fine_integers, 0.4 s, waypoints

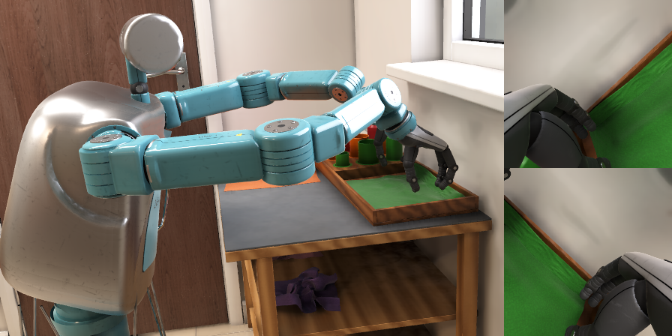R 769 -102 61, 3 0 -100, 100 8 3, 37, tips 15 21 124, 21 73 125, 4 73 125. L 763 99 60, 2 0 -100, -100 -7 -2, 38, tips 15 -21 124, 21 -73 125, 4 -74 125. Base. Camera 359 -1169 442, 4 96 -28, 99 -7 -9
76913,-10223,6057,21181,22930,284,3719,1495,2085,12423,2118,7280,12522,440,7327,12494,76336,9885,5994,-22882,21295,-174,3759,1507,-2059,12431,2095,-7283,12513,435,-7353,12512,0,0,0

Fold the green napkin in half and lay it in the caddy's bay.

77005,-10057,2526,22172,22349,10,3742,1510,2059,12425,2115,7286,12519,444,7333,12490,76937,10063,2368,-22331,22119,82,3728,1521,-2053,12433,2091,-7289,12510,441,-7291,12505,-3,0,0
